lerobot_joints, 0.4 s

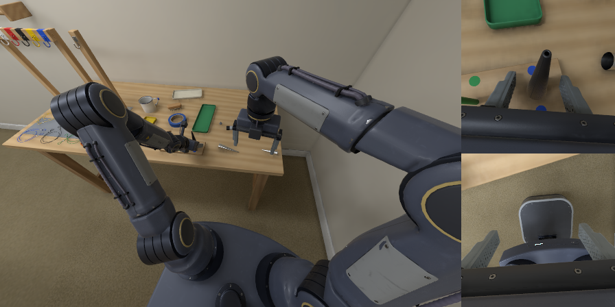R joints -51 29 -6 81 -11 85 48, 374 47 291, 0 0 -100, 0 -100 0, 110. L joints 25 28 -6 115 119 13 -157, 513 368 40, 67 -6 -74, -9 -100 0, 60. Torso joints 468. Camera 44 24 674, 58 18 -80, 30 -96 0
{"right_j1.pos": -50.8, "right_j2.pos": 28.9, "right_j3.pos": -5.9, "right_j4.pos": 80.6, "right_j5.pos": -11.2, "right_j6.pos": 85.2, "right_j7.pos": 47.6, "right_grip.pos": 100, "left_j1.pos": 24.6, "left_j2.pos": 28.3, "left_j3.pos": -6.3, "left_j4.pos": 114.6, "left_j5.pos": 118.8, "left_j6.pos": 13.2, "left_j7.pos": -157.0, "left_grip.pos": 54, "t1.pos": 468.1}

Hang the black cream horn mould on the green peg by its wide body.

{"right_j1.pos": -50.8, "right_j2.pos": 28.9, "right_j3.pos": -5.9, "right_j4.pos": 80.7, "right_j5.pos": -11.2, "right_j6.pos": 85.2, "right_j7.pos": 47.6, "right_grip.pos": 100, "left_j1.pos": 25.2, "left_j2.pos": 28.3, "left_j3.pos": -5.5, "left_j4.pos": 114.5, "left_j5.pos": 118.6, "left_j6.pos": 12.9, "left_j7.pos": -156.9, "left_grip.pos": 21, "t1.pos": 468.5}
